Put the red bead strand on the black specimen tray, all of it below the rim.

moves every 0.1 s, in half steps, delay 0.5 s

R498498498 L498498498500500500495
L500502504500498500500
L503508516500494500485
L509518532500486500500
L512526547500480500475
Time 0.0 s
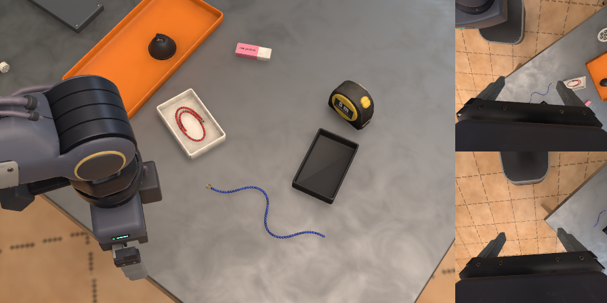C563 R524671245500600500480500598110e479593184 L469671315500600500480500598110e399589289

L517534565502472500500
L522544581502466500479
L526550591500462498500
L528556599500458498480
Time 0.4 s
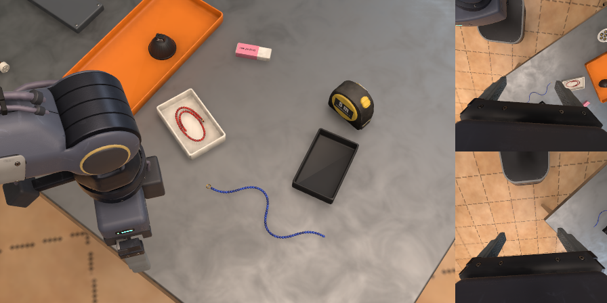C563 R524671245500600500480500598110e479593184 L471673319500600500475500597095e403588291

L526554597502460500500
L526558597502460500486
L526558589502462498500
L524562587502464498494
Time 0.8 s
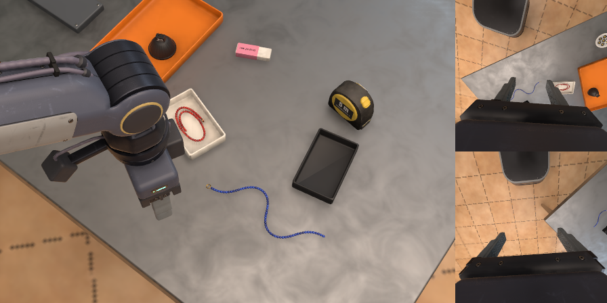C563 R524671245500600500480500598110e479593184 L477684338500600499450501586053e417589298

L523562579502468500500
L519564569502470500500
L518560555502476498500
L512548541502482498500
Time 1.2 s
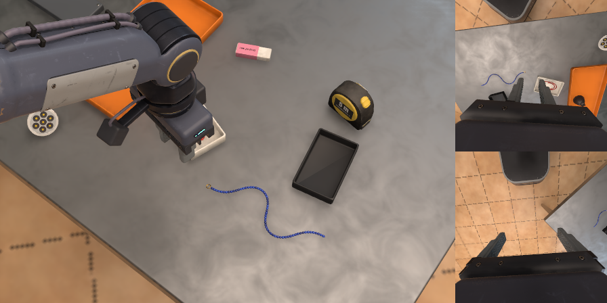C563 R524671245500600500480500598110e479593184 L483697358500600499427500568026e434595310

L507536528500488500500
L505526518500492500497
L502514508502496498497
L500504502502498498497
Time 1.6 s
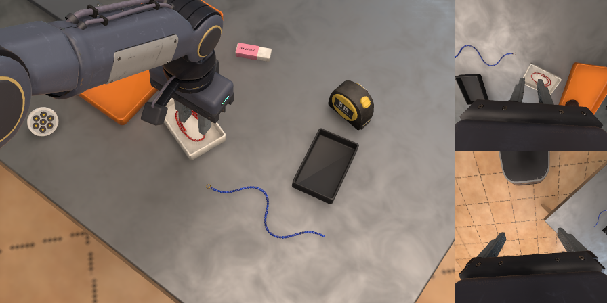C563 R524671246500600500480500598110e479593184 L487709371500600500416500554026e446606321

L500500498500498500497
L500498498500500500497
hold
hold
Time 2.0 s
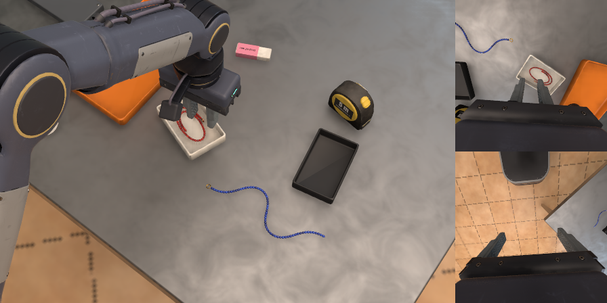C563 R524671245500600500480500598110e479593184 L488716376500600500412500548026e450611325

hold
hold
hold
hold
L498496496
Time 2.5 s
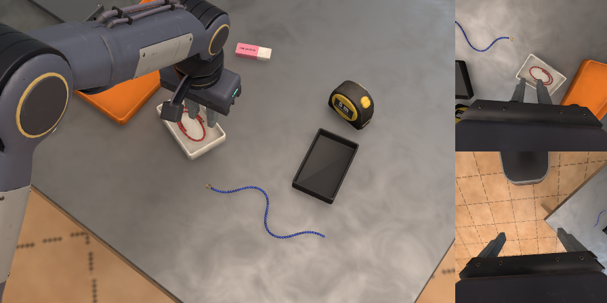C563 R524671245500600500480500598110e479593184 L488716376500600500412500548023e450611325

L496496496
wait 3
L498512496
L496526494
L494534496
L496534496
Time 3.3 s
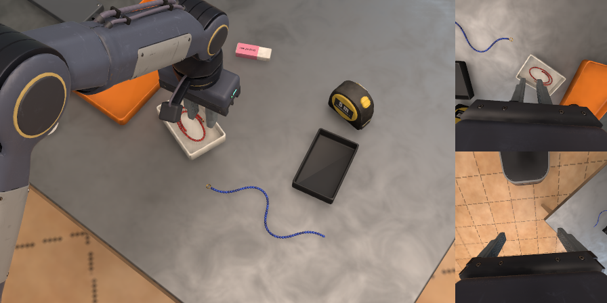C563 R524671245500600500480500598110e479593184 L488715376500600500412500548023e450611325

L496530496
L498524498
L498516498
L498512498
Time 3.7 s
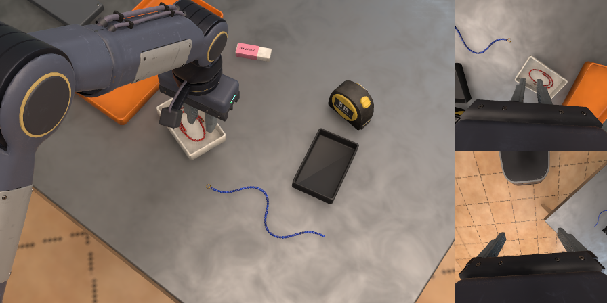C563 R524671245500600500480500598110e479593184 L487720376500600500412500548023e451613326

hold
hold
hold
L498500498
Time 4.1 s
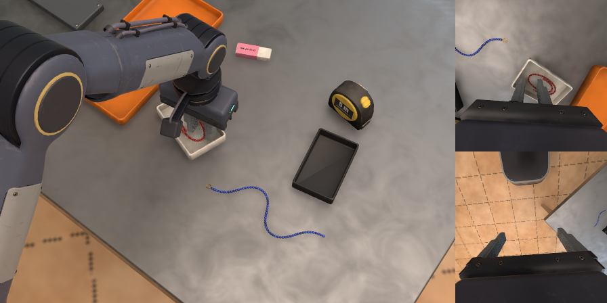C563 R524671245500600500480500598110e479593184 L487727375500600500412500548023e452615328

L498496498500500500477
hold
hold
hold
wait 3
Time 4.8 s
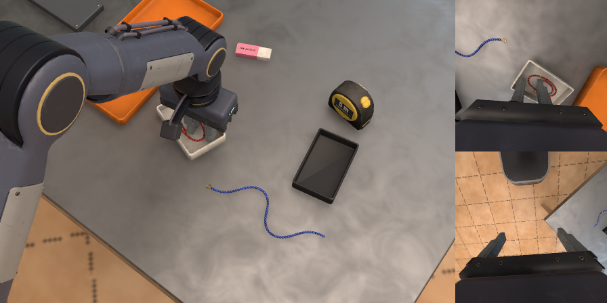C563 R524671246500600500480500598110e479593184 L487727375500600500412500548018e452616328

hold
hold
hold
L500482498
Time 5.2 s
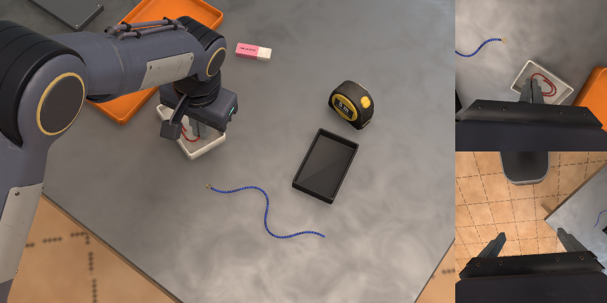C563 R524671245500600500480500598110e479593184 L487726375500600500412500548003e452615328

L500466498500502500500
L498446498500506500500
L498430498500508500500
L500412498500510500500
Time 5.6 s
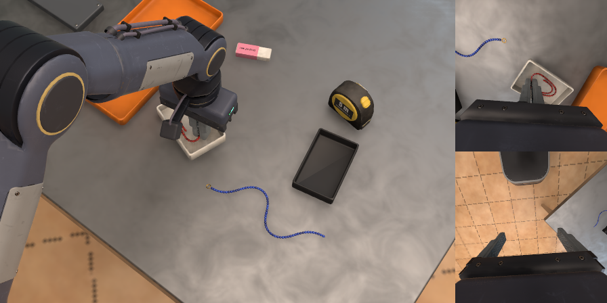C563 R524671245500600500480500598110e479593184 L487726375500600500412500548003e452615328

L500400498500512500500
L506394496500512500500
L514402493500512500500
L531418485500516500500
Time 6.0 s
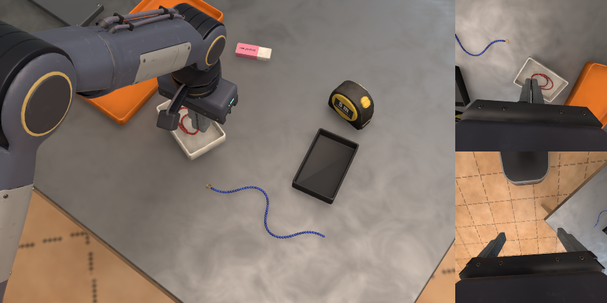C563 R524671245500600500480500598110e479593184 L487716375500600500414500551003e449610325

L545436480500518500500
L563456473500518500500
L578472467500520500500
L590488462500522500500
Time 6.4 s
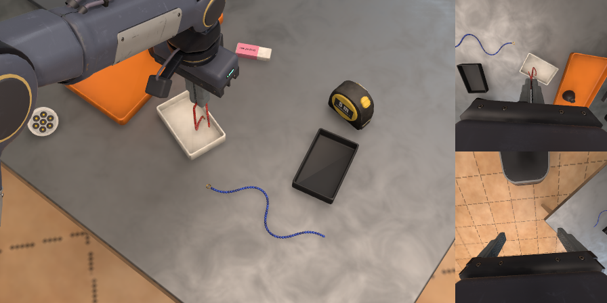C563 R524671245500600500480500598110e479593184 L489693375500600500420500559003e444603319

L598496458500522500500
L596502458500520500500
L598500456500520500500
L586500462500518500500
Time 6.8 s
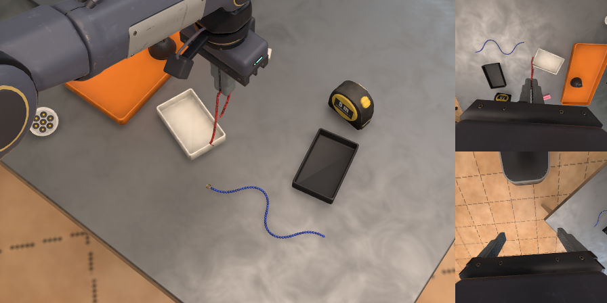C563 R524671245500600500480500598110e479593184 L501685370500600500428500569003e448603317

L569500469500516498500
L551500478500512498500
L535498484500508498500
L519498489
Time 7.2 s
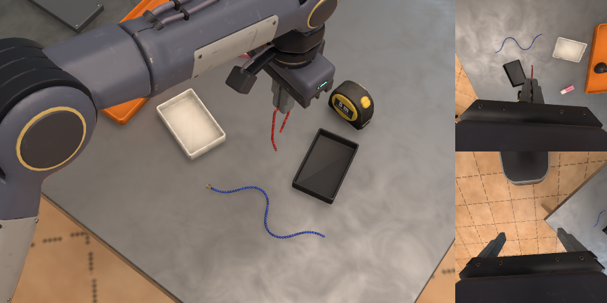C563 R524671245500600500480500598110e479593184 L523685361499600500439500580003e460610316

L504498494502502500500
hold
hold
hold
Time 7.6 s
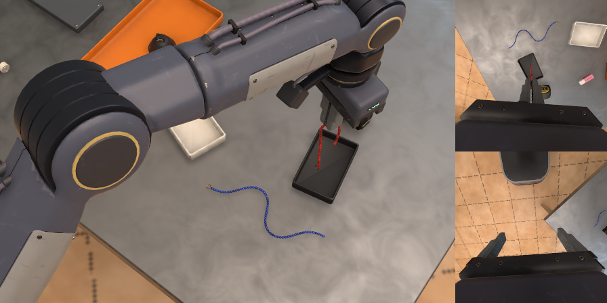C563 R524671245500600500480500598110e479593184 L535685356500600499447501585003e468615316

hold
hold
hold
hold
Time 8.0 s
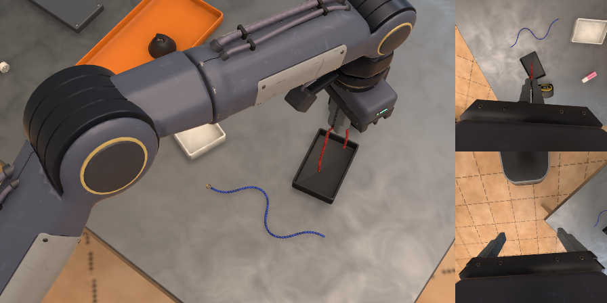C563 R524671245500600500480500598110e479593184 L535685355500600500448500585003e469615315

hold
hold
hold
hold
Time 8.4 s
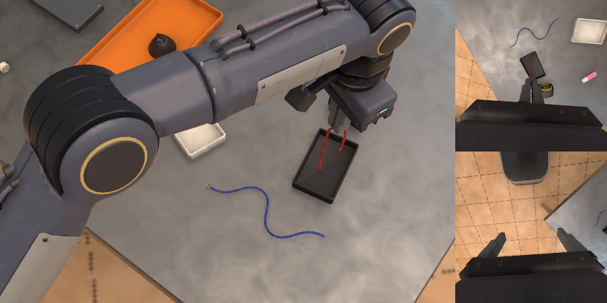C563 R524671245500600500480500598110e479593184 L535685355500600500448500585003e469615315

hold
hold
hold
hold
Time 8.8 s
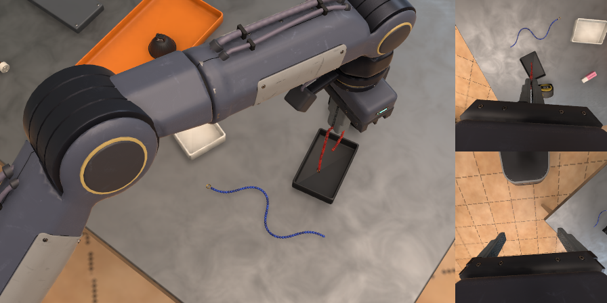C563 R524671245500600500480500598110e479593184 L535685355500600500448500585003e469615315

hold
hold
L498516498
L498538498
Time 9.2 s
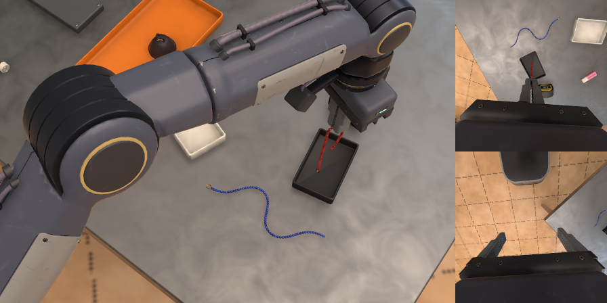C563 R524671245500600500480500598110e479593184 L535685355500600500448500585003e469615315

L500554498
L500558500
L502558506
L503556512
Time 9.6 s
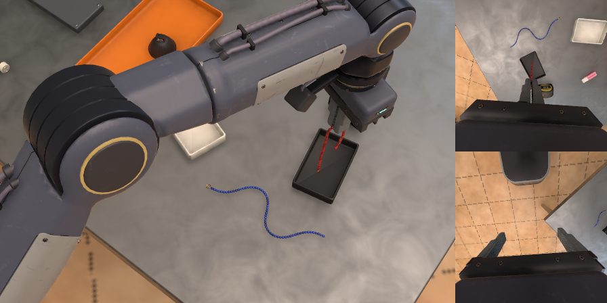C563 R524671245500600500480500598110e479593184 L536686355500600500448500585003e469615315

L505554516
L505554518
L505554518
L505554518
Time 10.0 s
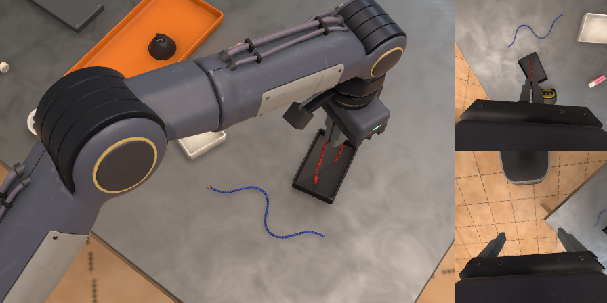C563 R524671245500600500480500598110e479593184 L536701357500600500448500585003e471619317

L505550514
L504546510
L500538504
L498530500500500498513
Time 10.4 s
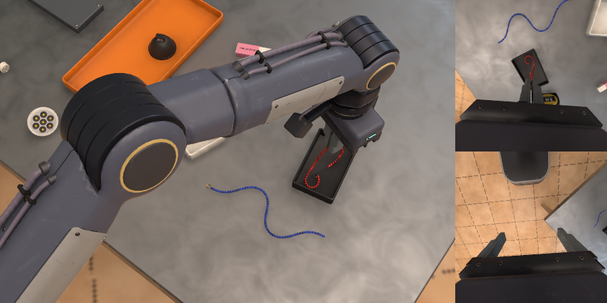C563 R524671245500600500480500598110e479593184 L537711360500600500448500585003e475627320

L498516498
L498502498500500500500
hold
hold
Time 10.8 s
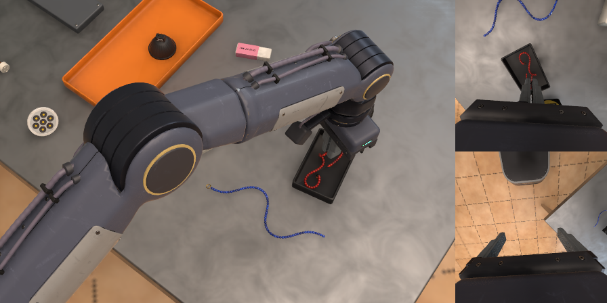C563 R524671245500600500480500598110e479593184 L538722363500600500448500585003e478634323

L498498498
hold
hold
hold
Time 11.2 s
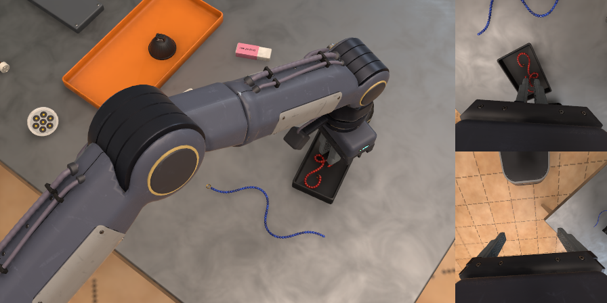C563 R524671245500600500480500598110e479593184 L538724363500600500448500585016e478635323

hold
L500478498
L498454498500500500512
L496430496
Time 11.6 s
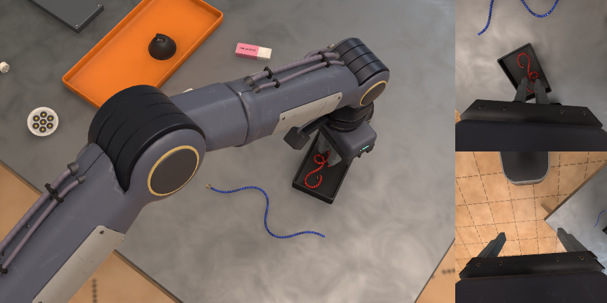C563 R524671245500600500480500598110e479593184 L538724363500600500448500585016e478635323

L492420494500500500534
L488414491
L484420489500500500540
L486434489500500500533
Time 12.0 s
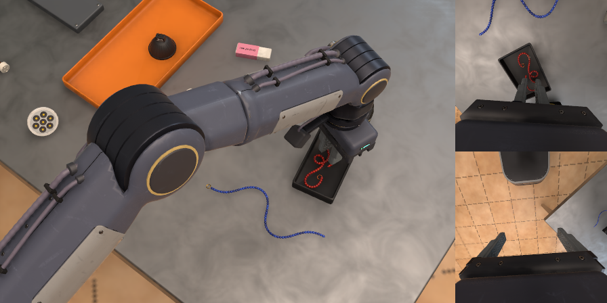C563 R524671245500600500480500598110e479593184 L538720363500600500448500585016e477633322

L490452492
L494476496
hold
L498498498
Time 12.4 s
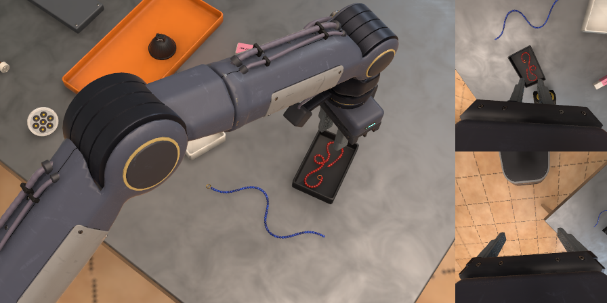C563 R524671245500600500480500598110e479593184 L536701362501600500448500585048e473624320

hold
hold
hold
hold
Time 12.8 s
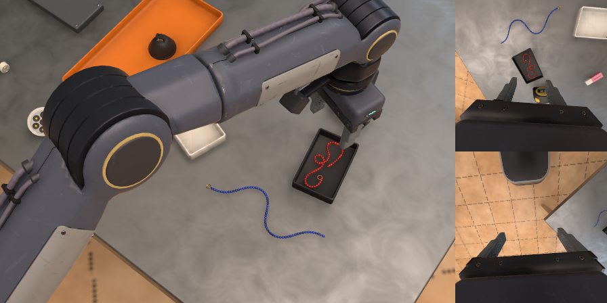C563 R524671245500600500480500598110e479593184 L535697361500600500448500585060e471621319

hold
hold
hold
hold
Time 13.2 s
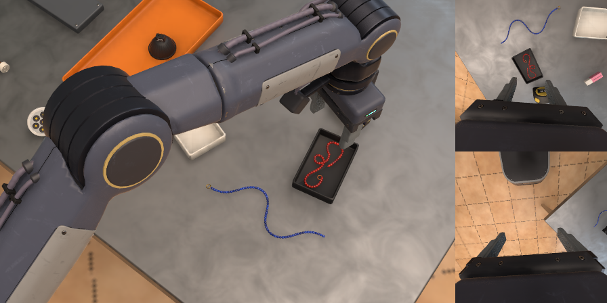C563 R524671245500600500480500598110e479593184 L535697361500600500448500585060e471621319

hold
hold
hold
hold
